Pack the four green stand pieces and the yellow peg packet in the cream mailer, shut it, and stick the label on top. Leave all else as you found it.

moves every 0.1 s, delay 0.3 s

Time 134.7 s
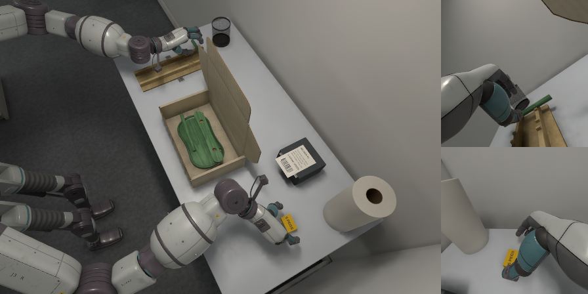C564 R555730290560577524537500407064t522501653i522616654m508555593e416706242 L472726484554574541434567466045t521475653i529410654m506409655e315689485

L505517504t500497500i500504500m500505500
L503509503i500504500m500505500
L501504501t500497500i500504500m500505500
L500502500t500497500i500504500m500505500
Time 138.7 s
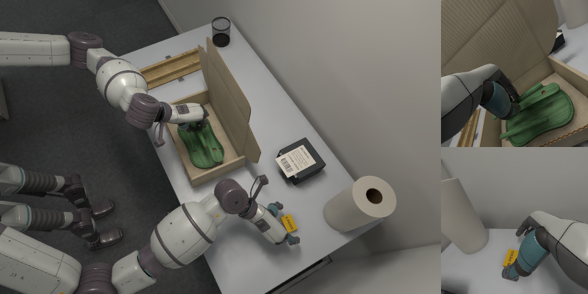C564 R555730290560577523537500407064t522501653i522616654m508555593e416706242 L479719374510598515410515459009t522458653i530429655m506428654e375692441

L501525498496500501500
L500519500498500500500
L500512500
L500506500
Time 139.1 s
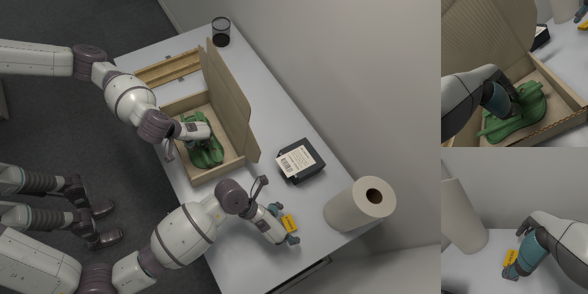C564 R555730290560577524537500407064t522501653i522616654m508555593e416706242 L481733363502600505409504458009t522458653i530429655m506428654e376699431

L500502501
hold
hold
hold
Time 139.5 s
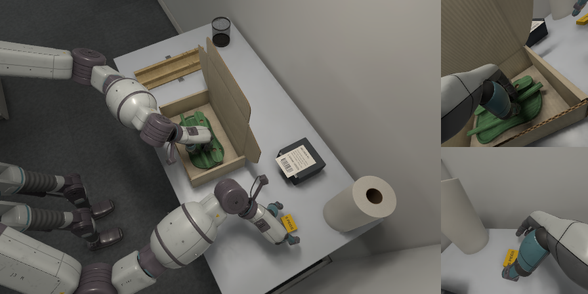C564 R555730290560577524537500407064t522501653i522616654m508555593e416706242 L481738363502600504409504458009t522458653i530429655m506428654e375700431

R501505501t500506500i500495500 Lt501492498i500505498m500503499
R501511502t500507500i500493500 Lt499500500i500501500m500501500
R503519503t500507500i500493500e499503505 Lt500501500i500499500m500499500
R505523504t500506500i500493500e500504507 L500499500
